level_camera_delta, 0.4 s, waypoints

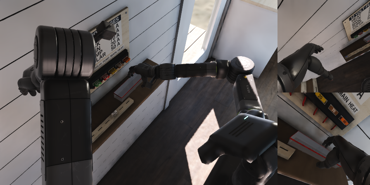R 0 855 778, -24 95 19, -75 -31 59, 67, tips 15 5 125, 24 88 125, 6 85 125, -10 40 66, -21 39 59. L -172 400 309, 0 100 0, 79 0 -61, 96, tips 15 12 123, 21 -106 124, 4 -106 125, -13 -107 122, -28 -104 102. Base. Camera 906, 1 77 63, 100 -1 0

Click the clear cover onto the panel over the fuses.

R484511513496500495502t500500500i500500500m500503500r500500499l500500500 L499500500500500500500 B500500500
